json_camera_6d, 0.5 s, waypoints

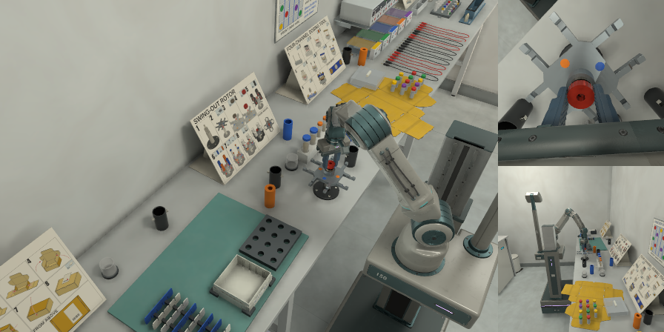R 306 -7 1655, 1 72 70, -94 24 -24, 32. Base. Camera 2083, -1 -72 -69
{"arm": {"position": [0.306, -0.007, 1.655], "rotation": [0.342, 0.652, -0.676, -0.940, 0.245, -0.239], "gripper": 0.032}, "base": [0.000, 0.000, 0.000]}

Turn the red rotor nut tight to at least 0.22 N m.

{"arm": {"position": [0.306, -0.008, 1.655], "rotation": [0.333, 0.656, -0.677, -0.943, 0.240, -0.232], "gripper": 0.023}, "base": [0.000, 0.000, 0.001]}
